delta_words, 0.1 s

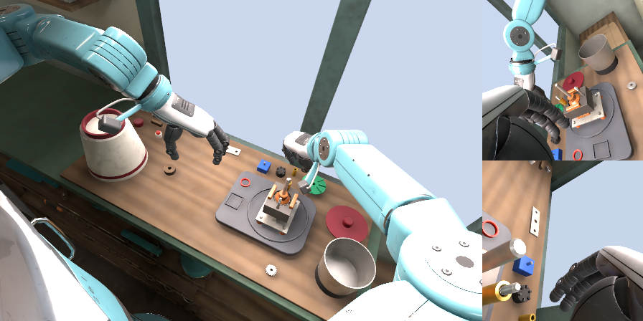R 182 539 455, 26 94 20, -54 -4 84, 24, tips 15 27 124, 24 66 125, 6 66 125. L -62 428 369, 1 100 3, -100 1 0, 67, tips 15 -6 125, 24 -87 126, 6 -88 125. Base. Camera 657, 5 76 64, 100 -7 0

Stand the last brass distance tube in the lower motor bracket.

R right 17 down 29 away 33 tipaway 1 close 1t500500500i500500500m500500500 L right 0 tipaway 0 close 1t499500500i500500500m500500500 B500500500
